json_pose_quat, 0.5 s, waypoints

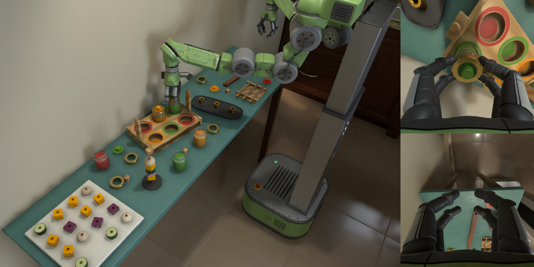R 469 -364 140, 0 -1 -100, -100 1 0, 26, tips 18 -21 147, 18 21 146, -18 21 146, -18 -21 146. L 550 426 119, -1 0 -100, -46 89 0, 38, tips 20 27 145, 18 -27 145, -18 -28 145, -18 28 146. Base. Camera -260 1405 1131, 39 -59 -70, -82 -57 3
{"right": {"position": [0.469, -0.364, 0.140], "rotation": [0.001, 0.703, -0.711, 0.004], "gripper": 0.026, "thumb": [0.018, -0.021, 0.147], "index": [0.018, 0.021, 0.146], "middle": [-0.018, 0.021, 0.146], "ring": [-0.018, -0.021, 0.146]}, "left": {"position": [0.550, 0.426, 0.119], "rotation": [0.004, 0.234, -0.972, 0.001], "gripper": 0.038, "thumb": [0.020, 0.027, 0.145], "index": [0.018, -0.027, 0.145], "middle": [-0.018, -0.028, 0.145], "ring": [-0.018, 0.028, 0.146]}, "base": [0.000, 0.000, 0.000]}

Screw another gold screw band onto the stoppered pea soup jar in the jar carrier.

{"right": {"gripper": 0.027, "ring": [-0.018, -0.020, 0.146]}, "left": {"position": [0.550, 0.425, 0.094], "rotation": [0.003, 0.234, -0.972, 0.001], "gripper": 0.023, "thumb": [0.018, -0.004, 0.131], "index": [0.021, 0.017, 0.122], "middle": [-0.015, 0.018, 0.121], "ring": [-0.015, -0.018, 0.122]}}
